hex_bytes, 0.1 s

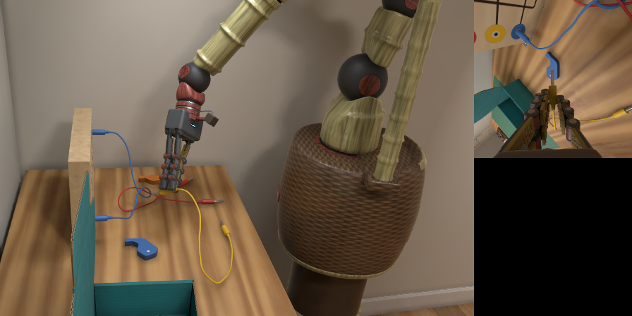R -98 585 1014, -10 78 -61, 54 56 63, 14. Camera 734, 5 44 90, 99 -10 0

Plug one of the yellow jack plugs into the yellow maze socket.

8757C67DD8137F5724FFF
